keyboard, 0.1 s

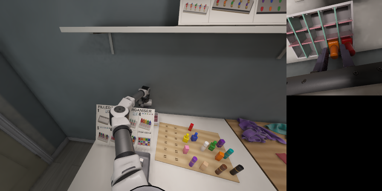R 17 627 653, -1 100 0, -100 -1 9, 30. Base. Camera 712, 0 57 82, 100 0 0

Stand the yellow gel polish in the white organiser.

> d1 r3 s1
